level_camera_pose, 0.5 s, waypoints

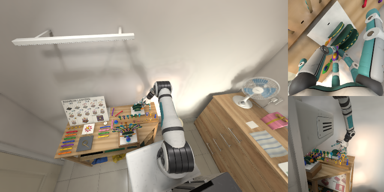R -18 948 708, -48 88 -4, -2 4 100, 6, tips 0 -9 147, 101 -33 138, 8 9 148, -8 9 148, -101 -33 139. Base. Camera 1038, 0 74 67, 100 0 0
R495737427452588496498504600006t500500500i500500500m500500500r500500500l500500500 B500500500

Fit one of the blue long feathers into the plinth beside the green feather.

R495737427452588496498504600022t500490499i509497493m504506499r497506499l489497492
